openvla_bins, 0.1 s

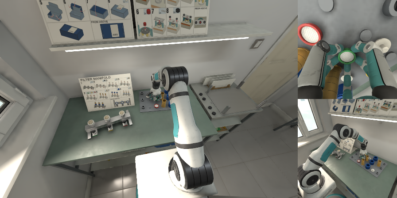R 62 -5 1052, 1 66 75, 20 -74 64, 37, tips 0 -28 146, 26 -8 146, 15 21 147, -15 21 146, -26 -9 147. Base. Camera 817, 0 -66 -75

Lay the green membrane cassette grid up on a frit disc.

128 126 125 128 128 128 36 128 128 128 128 128 128 128 128 128 128 128 128 128 128 128 128 128 128
